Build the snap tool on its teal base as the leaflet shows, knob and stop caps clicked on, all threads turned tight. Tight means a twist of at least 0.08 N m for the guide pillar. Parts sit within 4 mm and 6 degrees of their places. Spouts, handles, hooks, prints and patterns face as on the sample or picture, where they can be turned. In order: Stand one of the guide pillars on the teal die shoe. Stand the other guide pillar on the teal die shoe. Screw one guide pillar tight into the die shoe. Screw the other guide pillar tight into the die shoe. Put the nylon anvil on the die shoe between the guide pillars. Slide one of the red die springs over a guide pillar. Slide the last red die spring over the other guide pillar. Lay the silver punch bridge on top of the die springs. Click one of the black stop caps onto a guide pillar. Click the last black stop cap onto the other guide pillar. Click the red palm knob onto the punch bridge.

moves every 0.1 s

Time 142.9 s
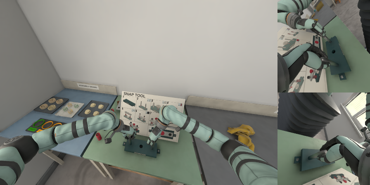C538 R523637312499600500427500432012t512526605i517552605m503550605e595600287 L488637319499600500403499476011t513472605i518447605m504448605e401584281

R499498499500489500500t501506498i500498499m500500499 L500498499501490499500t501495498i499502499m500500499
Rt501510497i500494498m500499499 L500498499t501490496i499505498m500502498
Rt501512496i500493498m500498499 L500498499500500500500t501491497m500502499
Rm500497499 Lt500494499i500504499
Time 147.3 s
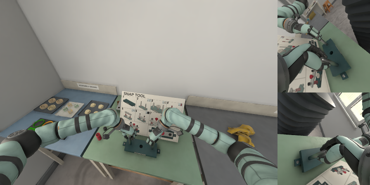C538 R523637312499600500416500446014t512526604i518553605m503552605e600599285 L488637319499600500400499494014t513474604i518446605m504447605e403580284

R499497499500470500500t501499500i500497500 L500498498501471499500t500501500i500499500m500499500
R499498499500495500500t501502499i501500500m500501500 L500499498501495499500t500498499i500502499m500500499
R500499498500522499500t501507498i500497499m500500499e509508486 L499499499500522500500t501493498i499505498m500502499e507499505
R500499498500543499500t501513496i500495498m501498499 L500498499500543500500t501491497i499506498m500503499
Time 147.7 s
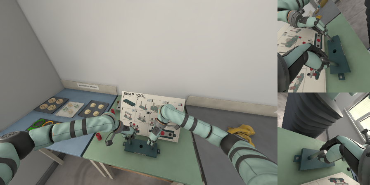C538 R523637312500600500422500437013t513526604i518551605m503551605e598598288 L488637319499600500401499483011t513471603i518447605m504447605e402580284

R500499499500552500500i499494498 L501498499500552500500i500507498m500503499
R500498499500553501500e518514464 L501498499500554500500t500493498i500507498
R499498498500553501500t503511497 L500497498500554499500t500492497i500507498m500503499
R499498498501554500500i500494498e503520466 L500497498500554500500t500491497
